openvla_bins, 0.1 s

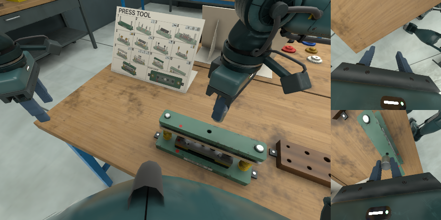R 126 2 350, 0 67 74, -67 55 -50, 24. L -302 -7 387, 0 67 74, 37 69 -62, 60. Base. Head -5 48. Camera 1325, 0 -67 -74

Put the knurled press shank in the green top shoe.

126 131 133 128 127 127 1 128 128 128 128 128 128 139 128 128 128 128 128
